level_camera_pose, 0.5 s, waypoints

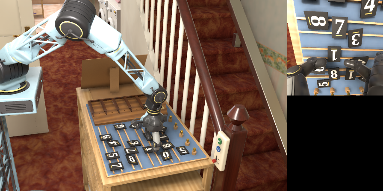R 63 884 1215, -2 100 6, -30 -6 95, 48, tips 0 -36 158, 30 122 159, 0 35 161, -30 125 157. Camera 936, 1 46 89, 100 -3 0
R516721554498600506470494595048t500500500i500500500m500500500r500500500

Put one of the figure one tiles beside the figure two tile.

R516728554498600506470494595047i500504497r500501500
